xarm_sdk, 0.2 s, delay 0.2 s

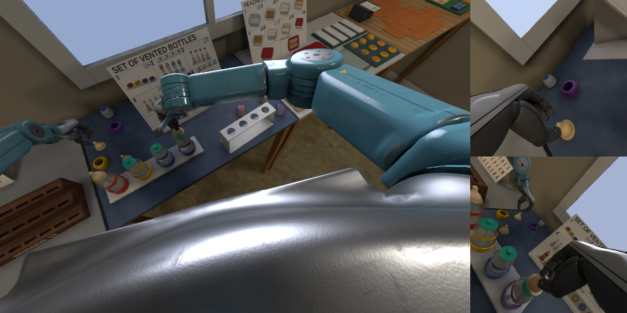R 466 108 187, 0 0 -100, 83 56 0, 4, tips 15 36 124, 21 54 126, 4 55 126. L 583 488 68, 0 0 -100, -100 -7 0, 24, tips 15 -27 124, 22 -66 126, 4 -66 125. Base. Camera 96 -15 644, 41 -10 -91, -25 -97 0
right.set_servo_cartesian([466.1, 107.8, 187.0, -180.0, 0.2, 124.3])
right.set_gripper_position(34)
right.move_thumb(15.4, 35.5, 124.0)
right.move_index(21.4, 54.2, 125.6)
right.move_middle(3.9, 54.6, 125.8)
left.set_servo_cartesian([582.8, 488.4, 67.7, -179.9, 0.1, -85.9])
left.set_gripper_position(211)
left.move_thumb(15.1, -27.4, 123.9)
left.move_index(21.6, -66.3, 125.8)
left.move_middle(3.9, -66.1, 125.3)
base.move(0.0, 0.0, 0.0)

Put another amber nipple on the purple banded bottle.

right.set_servo_cartesian([467.3, 108.9, 164.8, -179.9, 0.2, 124.3])
right.set_gripper_position(0)
right.move_thumb(15.5, 42.1, 122.2)
right.move_index(21.0, 50.9, 124.0)
right.move_middle(4.1, 51.3, 124.4)
left.set_servo_cartesian([583.2, 488.4, 43.2, -179.9, 0.1, -85.9])
left.set_gripper_position(217)
left.move_thumb(15.0, -27.2, 123.9)
left.move_middle(4.6, -66.9, 125.3)
base.move(0.3, -0.1, 0.0)
